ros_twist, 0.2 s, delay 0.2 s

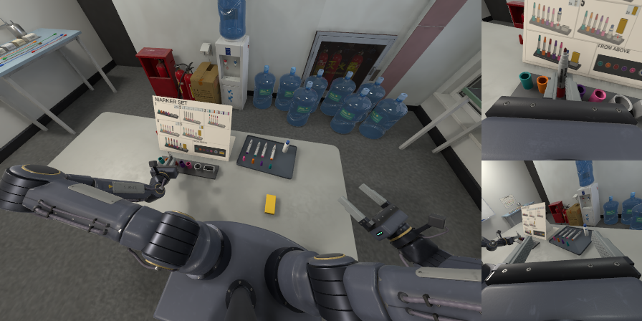R 312 -279 288, 73 68 -11, 64 -73 -24, 110. L 406 476 72, 91 23 -34, 25 -97 0, 14. Base. Head 14 56. Camera 40 18 760, 54 14 -83, 24 -97 0

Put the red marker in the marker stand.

right_twist: {linear: {x: 0.000, y: 0.000, z: 0.000}, angular: {x: 0.00, y: 0.00, z: 0.00}}
right_gripper: {position: 0.110}
left_twist: {linear: {x: 0.000, y: 0.000, z: 0.000}, angular: {x: 0.00, y: 0.00, z: 0.00}}
left_gripper: {position: 0.029}
cmd_vel: {linear: {x: 0.000, y: 0.000}, angular: {z: 0.00}}
head: {pan: 0.00, tilt: 0.00}
